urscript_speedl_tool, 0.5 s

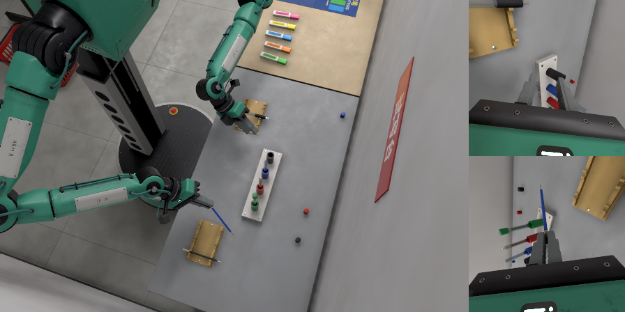R -133 1154 332, 71 69 -11, -70 69 -17, 5. L 2 1192 603, 61 71 -36, 59 -71 -39, 34. Base. Camera 2142, -4 92 39, 100 4 0

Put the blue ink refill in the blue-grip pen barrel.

speedl(in_tool([-0.076, -0.148, -0.017, -0.16, -0.13, 1.44]), a=5) # right
rq_move(255) # right
speedl(in_tool([0.087, -0.084, -0.040, 0.07, 0.13, 1.46]), a=5) # left
rq_move(176) # left
set_base([0.000, 0.000, 0.000])
